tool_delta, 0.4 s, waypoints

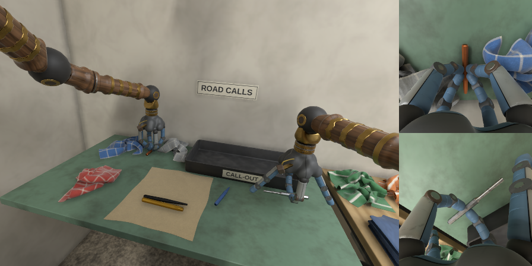R 345 441 567, -1 100 0, 18 0 98, 9, tips 0 -14 163, 129 0 171, 0 14 163, -130 0 171. L -221 465 947, 0 100 0, -88 0 -47, 10, tips 0 15 177, 15 -3 177, 3 -15 177, -14 3 176. Base. Camera 485, 2 36 93, 100 -6 0

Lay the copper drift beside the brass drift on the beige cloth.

R500500500500500500491t500504497i501500500m500494496r500500500 L500500495500500500490t500496498i493503496m497507497r506497497 B500500500
